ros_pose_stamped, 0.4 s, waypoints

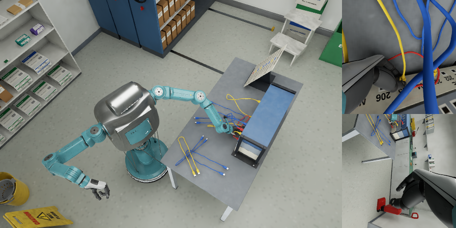R 430 -409 1182, 49 -28 -82, 49 87 1, 15, tips 15 26 124, 15 68 126, 6 44 74. L 553 664 844, 48 88 0, -6 3 100, 0, tips 16 -36 125, 17 -57 126, 7 -45 63. Base. Camera 970 -208 2526, -45 26 -85, 62 78 -9
right_pose: {position: {x: 0.4304, y: -0.4087, z: 1.1817}, orientation: {x: 0.245, y: 0.923, z: -0.073, w: 0.287}}
right_gripper: {position: 0.0145}
right_thumb: {thumb_x: 0.0151, thumb_y: 0.0261, thumb_z: 0.1245}
right_index: {index_x: 0.0151, index_y: 0.0676, index_z: 0.1258}
right_middle: {middle_x: 0.0060, middle_y: 0.0437, middle_z: 0.0741}
left_pose: {position: {x: 0.5530, y: 0.6636, z: 0.8436}, orientation: {x: 0.153, y: 0.689, z: 0.680, w: 0.197}}
left_gripper: {position: 0.0000}
left_thumb: {thumb_x: 0.0161, thumb_y: -0.0361, thumb_z: 0.1245}
left_index: {index_x: 0.0168, index_y: -0.0570, index_z: 0.1256}
left_middle: {middle_x: 0.0069, middle_y: -0.0448, middle_z: 0.0628}
base: {forward: 0.0000, left: 0.0000, turn_left: 0.000}

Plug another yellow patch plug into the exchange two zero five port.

right_pose: {position: {x: 0.4328, y: -0.4076, z: 1.1811}, orientation: {x: 0.245, y: 0.923, z: -0.074, w: 0.286}}
right_gripper: {position: 0.0144}
right_thumb: {thumb_x: 0.0151, thumb_y: 0.0254, thumb_z: 0.1241}
right_index: {index_x: 0.0148, index_y: 0.0676, index_z: 0.1258}
right_middle: {middle_x: 0.0058, middle_y: 0.0437, middle_z: 0.0740}
left_pose: {position: {x: 0.5579, y: 0.6652, z: 0.8458}, orientation: {x: 0.156, y: 0.688, z: 0.680, w: 0.201}}
left_thumb: {thumb_x: 0.0193, thumb_y: -0.0662, thumb_z: 0.1115}
left_index: {index_x: 0.0218, index_y: -0.0291, index_z: 0.1116}
left_middle: {middle_x: 0.0069, middle_y: -0.0448, middle_z: 0.0629}
base: {forward: 0.0001, left: 0.0001, turn_left: 0.000}
